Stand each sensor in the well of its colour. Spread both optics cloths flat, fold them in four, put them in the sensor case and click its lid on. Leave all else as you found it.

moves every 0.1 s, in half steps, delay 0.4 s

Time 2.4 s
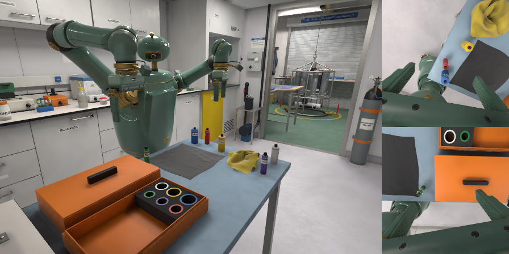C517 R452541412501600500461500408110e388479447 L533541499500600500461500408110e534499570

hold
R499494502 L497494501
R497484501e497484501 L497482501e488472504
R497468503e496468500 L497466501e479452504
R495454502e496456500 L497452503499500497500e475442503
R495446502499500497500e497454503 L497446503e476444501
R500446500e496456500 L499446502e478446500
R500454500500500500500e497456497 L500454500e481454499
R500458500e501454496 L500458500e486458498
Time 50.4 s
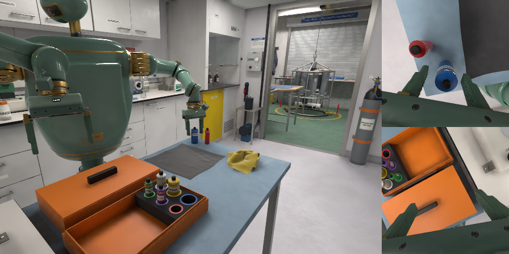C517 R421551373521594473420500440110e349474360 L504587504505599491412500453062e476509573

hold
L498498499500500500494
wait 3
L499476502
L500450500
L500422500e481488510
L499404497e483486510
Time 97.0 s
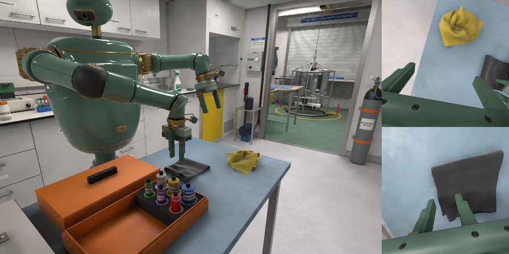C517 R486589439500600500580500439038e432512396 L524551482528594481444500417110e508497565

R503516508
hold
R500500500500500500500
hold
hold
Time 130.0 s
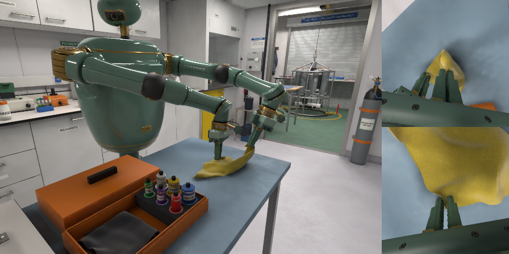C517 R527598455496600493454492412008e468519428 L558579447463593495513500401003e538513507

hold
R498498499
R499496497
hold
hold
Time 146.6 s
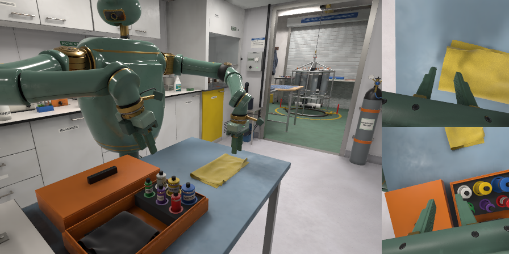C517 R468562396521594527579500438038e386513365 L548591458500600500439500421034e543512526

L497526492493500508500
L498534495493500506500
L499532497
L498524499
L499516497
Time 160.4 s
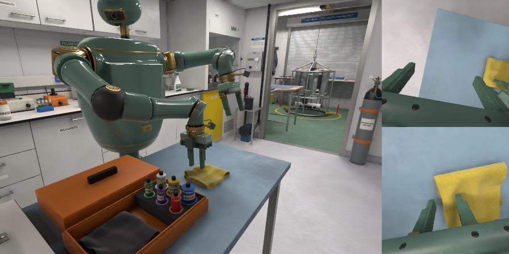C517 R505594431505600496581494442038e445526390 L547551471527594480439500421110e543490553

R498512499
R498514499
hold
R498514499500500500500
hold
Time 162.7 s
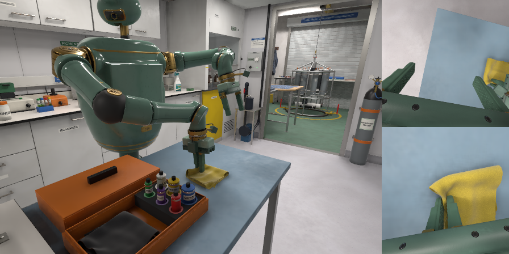C517 R508597429508600495581491443009e445529391 L547551471527594479439500421110e543490553

hold
hold
R498500499
hold
hold
hold
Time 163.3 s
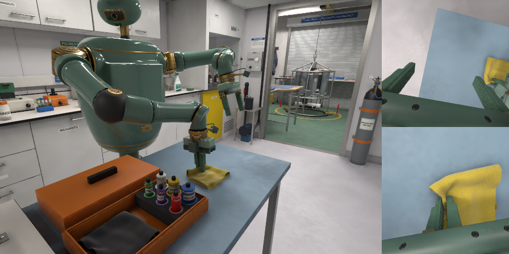C517 R509597428508600494581491443008e446528391 L547551471527594480439500421110e543490553

R500500500500500500505
hold
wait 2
R499498502
R499496502
R500496500500500500494
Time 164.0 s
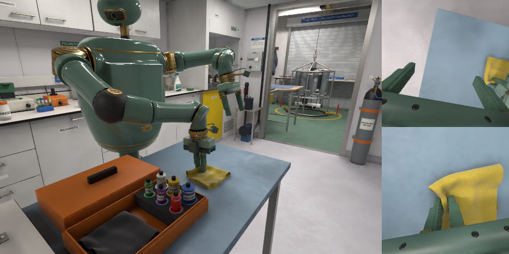C517 R509597428508600494581491443013e446528391 L547551471527594479439500421110e543490553

R498496499500500500494
R498498499
hold
hold
hold
hold
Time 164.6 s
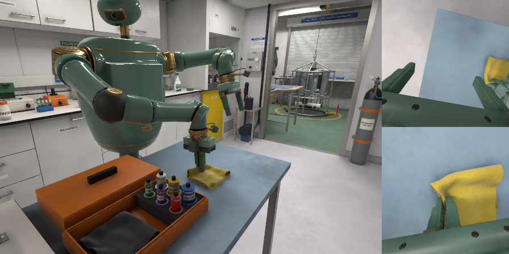C517 R509596428508600494581491443006e446528391 L547551471527594479439500421110e543490553

hold
hold
hold
hold
hold
R500500500
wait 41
R506476496
R512452492
R518428488
R519418486
R521408485
R524404484
R524402484
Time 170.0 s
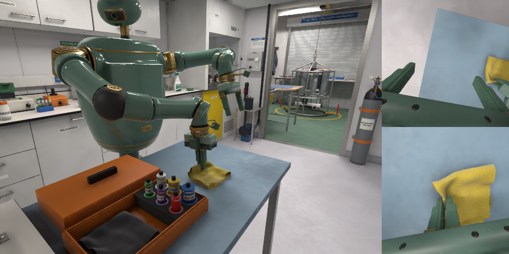C517 R510592427508600494581491443005e446525390 L547551471527594480439500421110e543490553

R522402483500500500495
R520404478
R517408468
R503424443500502500500
R489444420
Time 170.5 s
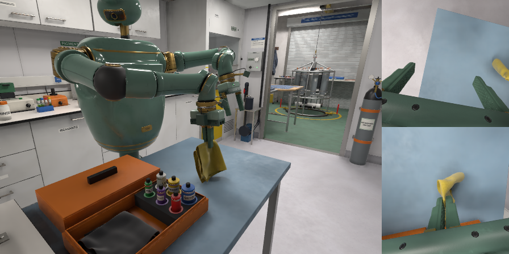C517 R516568423508600495582491443005e449511388 L547551471527594480439500421110e543490553

R475468402498502499500
R468486397498502499500
R465494395
R465496395500502500500
R465496395
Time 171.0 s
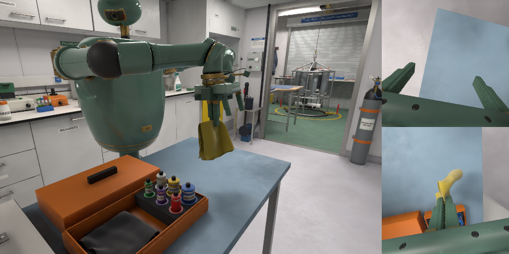C517 R518547411508600495581490442003e447498385 L547551471527594479439500421110e543490553

R463496394498502499500
R463496394
R465494395498502499500
R466494396
R465494395498502499500
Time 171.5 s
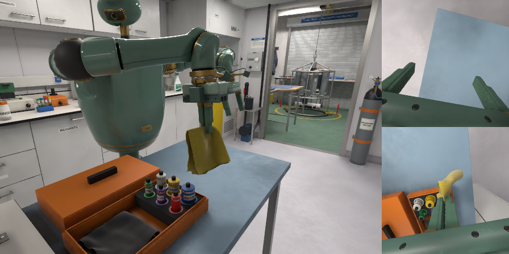C517 R510545384508599494580490441003e434499375 L547551471527594479439500421110e543490553

R463494393498504499500
R465494395
R466494398498502499500
R468494403496502499500
R476494421
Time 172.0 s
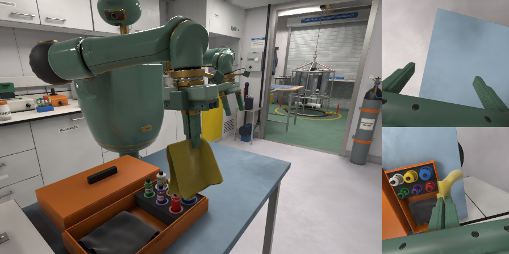C517 R500544356509599494579489440003e425501370 L547551471527594479439500421110e543490553

R484496444
R492496471
hold
hold
hold
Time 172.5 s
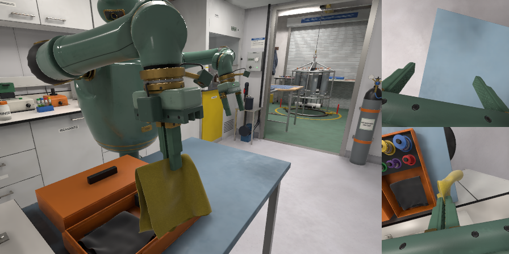C517 R492543330509599493578488439003e425500371 L547551471527594480439500421110e543490553

R499500502
hold
hold
hold
hold
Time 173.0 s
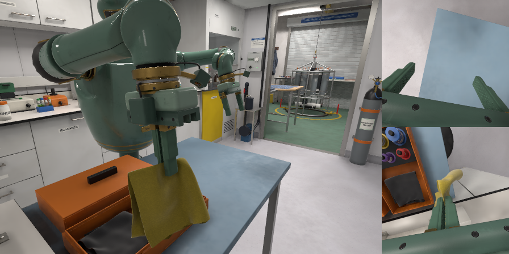C517 R491543327509599492578488439003e426500371 L547551471527594480439500421110e543490553

hold
hold
hold
hold
hold
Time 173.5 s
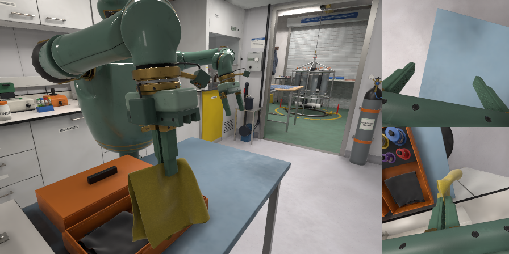C517 R491543327509599492578488439003e426500371 L547551471527594480439500421110e543490553

hold
hold
hold
hold
hold
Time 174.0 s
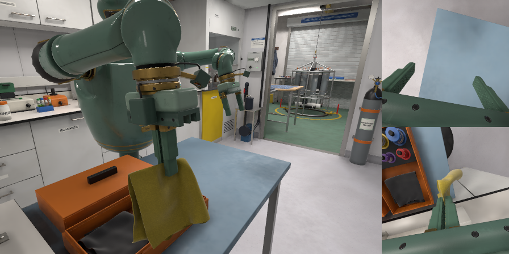C517 R491543327509599492578488439003e426500371 L547551471527594480439500421110e543490553

hold
hold
hold
hold
hold
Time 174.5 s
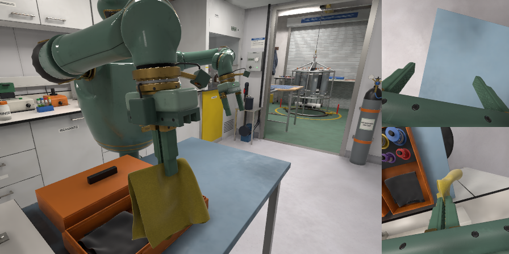C517 R491543327509599492578488439003e426500371 L547551471527594480439500421110e543490553

hold
hold
hold
R499522502
R497548503
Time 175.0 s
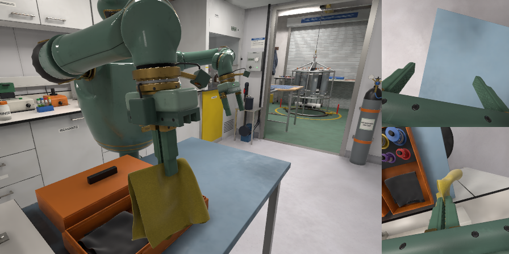C517 R491543327509599492578488439003e426500371 L547551471527594480439500421110e543490553

R494572504501500498500
R491582505
R480582518
R467572530
R449556542
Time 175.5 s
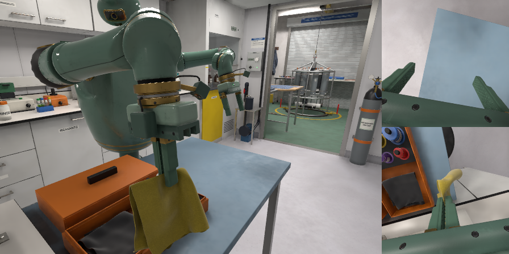C517 R491549327509599492578488439003e425502371 L547551471527594479439500421110e543490553

R437542550501500498500
R431536554499500497500e403510485
R433538555499500497500
R436542552500500496500
R437544550
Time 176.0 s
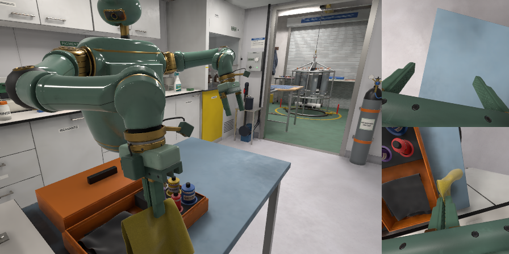C517 R483568334510599491578486439003e412513367 L547551471527594479439500421110e543490553

R443544544501500498500
R452542539
R459542533
R462542530500500500500
R465540527
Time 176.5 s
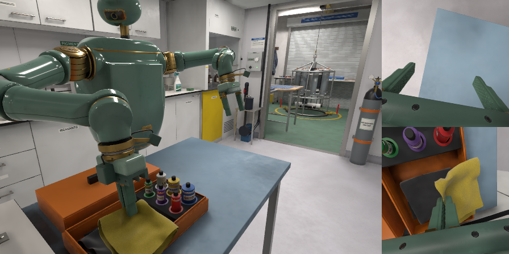C517 R466579347514599489577483439003e389516366 L547551471527594479439500421110e543490553

R471534523
R482518512
hold
R499500502
hold
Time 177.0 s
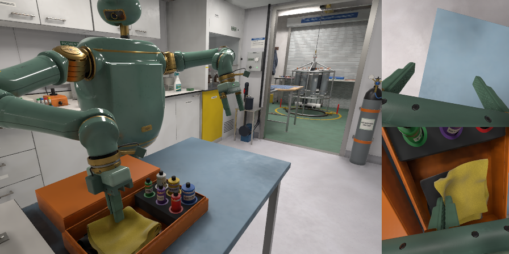C517 R456590354514598489577482439003e379518367 L547551471527594480439500421110e543490553

R500500500500500500526
hold
R503498497
hold
R503498497
R503500499
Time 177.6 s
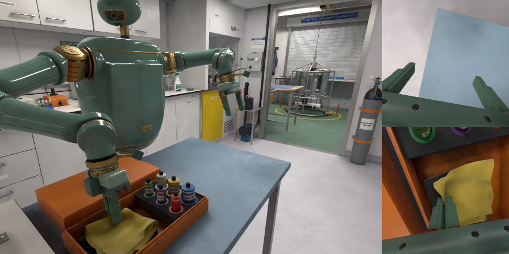C517 R455591355514598489577483439008e377519368 L547551471527594480439500421110e543490553

R500496500
R500478500
R500458500
R500442500
R500436500500500500521
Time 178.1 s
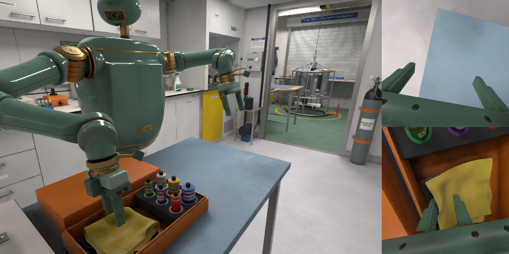C517 R456591355514598489577483439029e378519368 L547551471527594480439500421110e543490553

R506430491503500503500
R512428481507500509500
R520426471511500515500
R522426466512500518500
R520438471511500515500
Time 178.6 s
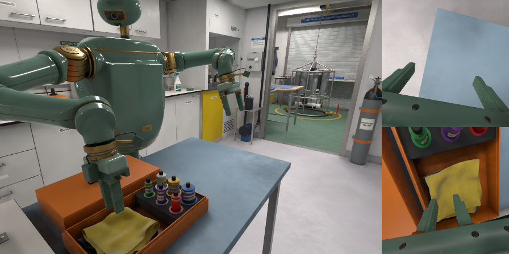C517 R456580355514598489577482439037e376515367 L547551471527594480439500421110e543490553

R513456479509500510500
R506476490504500506500
R501492496
hold
hold
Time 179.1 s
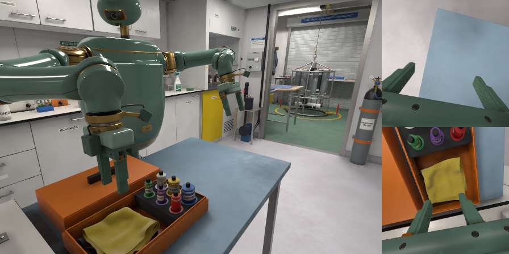C517 R460562348503600498578497438050e387510365 L547551471527594480439500421110e543490553

R487500521500500500495
R475502542
R461502564
R453502580
R446502591
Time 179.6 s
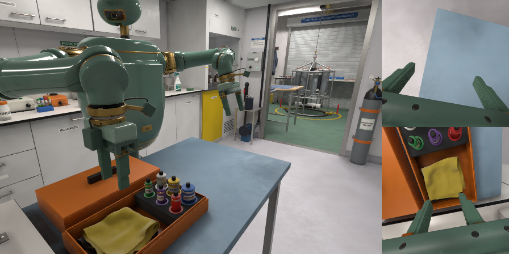C517 R461559347500600500579500438050e390509364 L547551471527594480439500421110e543490553

R446502592
R446502592
R446502592
R448504591
R450502586
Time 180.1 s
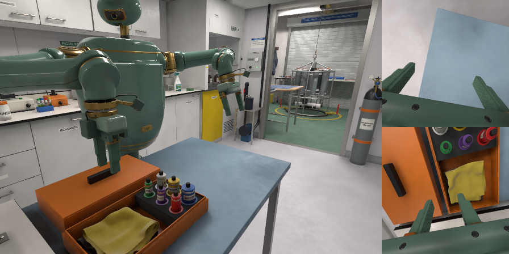C517 R450560365500600499579499438045e378507366 L547551471527594479439500421110e543490553

R460502568
R472500549
R485500526
R494500510
hold
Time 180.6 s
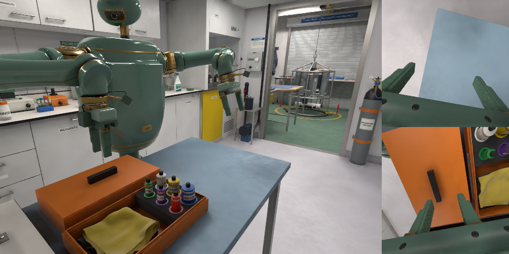C517 R437561388500600499579499438045e367506368 L547551471527594480439500421110e543490553

hold
R501518498500500500495
R500538496
R500550494
R500556494
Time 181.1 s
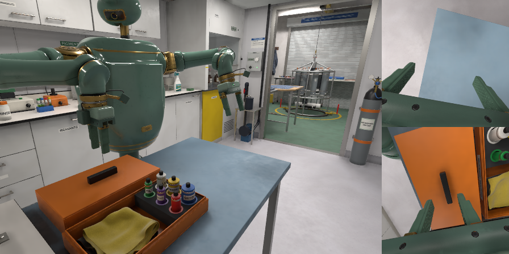C517 R434561393500600500579500438045e365505369 L547551471527594480439500421110e543490553

R499556497
R498554499501498498500
R500546500e504508500
R500536500500500500500
R499520502
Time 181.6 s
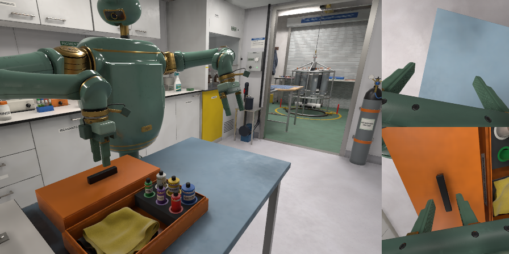C517 R434572391500600500578500438040e366509369 L547551471527594480439500421110e543490553

hold
hold
R500498500
R500498500500500500460
hold
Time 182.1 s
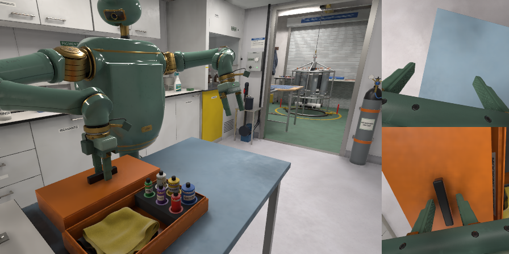C517 R434582391500600500579500438040e367511369 L547551471527594480439500421110e543490553

hold
hold
R500500500
hold
hold
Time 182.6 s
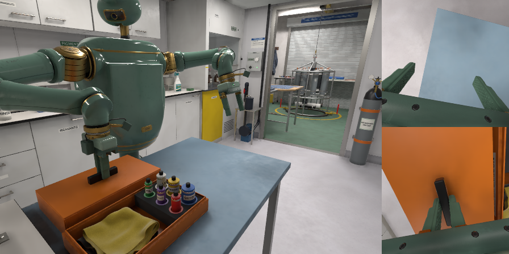C517 R434582391500600500579500439016e367511369 L547551471527594479439500421110e543490553

R500476500
R500452500
R500430500
R499416502
R503408499
R509412495
R529434475
R553458454
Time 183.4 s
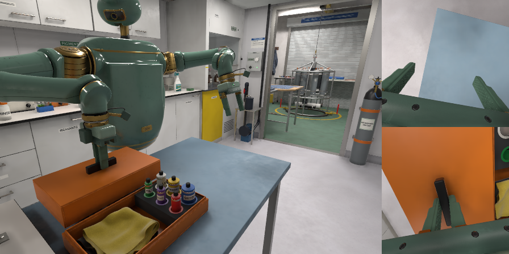C517 R434571391500600500579500438016e366509369 L547551471527594480439500421110e543490553

R567480441
R573492437 L500500500
R574498435
R574498435
R574498435
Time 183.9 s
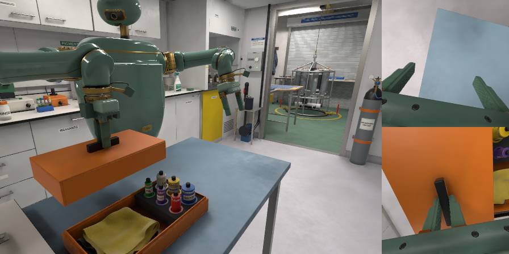C517 R441555385499600501579501439016e370504368 L547551471527594480439500421110e543490553

R576498436
R570504440496502499500
R560512447
R538530466
R517546485
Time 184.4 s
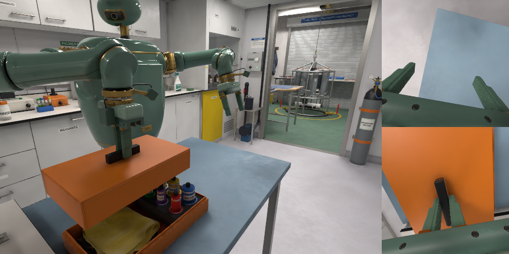C517 R461554368499600501579502439016e387506364 L547551471527594480439500421110e543490553

R503552497
R500544500
R499526502
hold
hold
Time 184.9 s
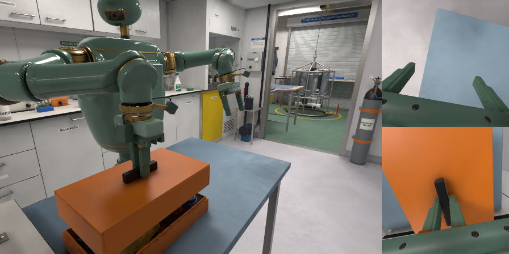C517 R471562359500600500578501438016e399510365 L547551471527594480439500421110e543490553

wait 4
R497496501
hold
hold
hold
R501504498
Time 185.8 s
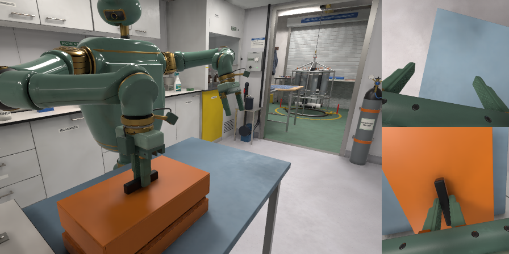C517 R472567359500600500578500438016e399513365 L547551471527594480439500421110e543490553

R499510497
R498512499
R500508500
hold
hold
hold
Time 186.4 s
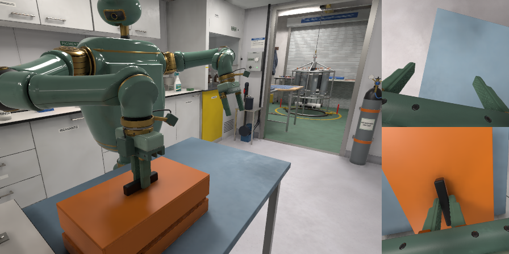C517 R471568358500600500578500438016e399514365 L547551471527594480439500421110e543490553

R499500502
R499506502
R499510502
R498516499
R498518499
R498520499500498500500
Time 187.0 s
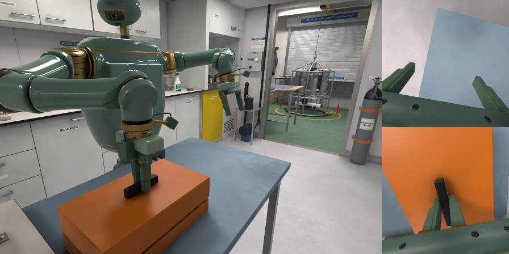C517 R471570358500600500578500438016e399515365 L547551471527594480439500421110e543490553

hold
hold
R497522501
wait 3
R498520499
R497516501
R497512501
